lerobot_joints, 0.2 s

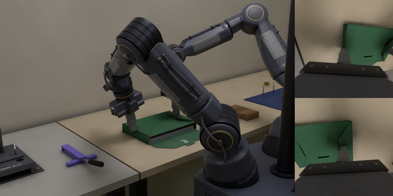R joints -20 44 26 90 -37 70 62, 424 36 54, 0 -3 -100, -1 -100 3, 0. L joints 42 25 45 105 -26 59 13, 427 234 44, 0 -26 -96, -1 -96 26, 0. Torso joints 369. Base. Camera -638 997 551, 76 -59 -29, -62 -79 -2
{"right_j1.pos": -19.8, "right_j2.pos": 44.2, "right_j3.pos": 26.1, "right_j4.pos": 90.3, "right_j5.pos": -36.7, "right_j6.pos": 69.6, "right_j7.pos": 61.9, "right_grip.pos": 0, "left_j1.pos": 42.3, "left_j2.pos": 24.7, "left_j3.pos": 45.0, "left_j4.pos": 105.2, "left_j5.pos": -25.7, "left_j6.pos": 59.3, "left_j7.pos": 13.4, "left_grip.pos": 0, "t1.pos": 368.8, "forward.pos": 0.0, "left.pos": 0.0, "turn_left.pos": 0.0}

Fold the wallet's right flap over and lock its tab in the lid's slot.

{"right_j1.pos": -22.5, "right_j2.pos": 46.3, "right_j3.pos": 24.6, "right_j4.pos": 88.4, "right_j5.pos": -38.1, "right_j6.pos": 72.3, "right_j7.pos": 63.4, "right_grip.pos": 0, "left_j1.pos": 41.9, "left_j2.pos": 25.3, "left_j3.pos": 44.4, "left_j4.pos": 105.8, "left_j5.pos": -26.7, "left_j6.pos": 58.5, "left_j7.pos": 14.0, "left_grip.pos": 0, "t1.pos": 368.1, "forward.pos": 0.0, "left.pos": 0.0, "turn_left.pos": 0.0}
